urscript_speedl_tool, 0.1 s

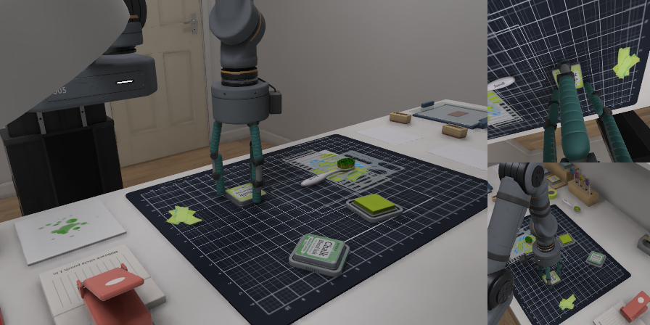R -9 328 690, 1 100 0, -47 0 -88, 72. Camera 352, -1 37 93, 100 3 0

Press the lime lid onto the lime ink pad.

speedl(in_tool([0.000, 0.000, 0.000, 0.00, 0.00, 0.00]), a=5)
rq_move(139)
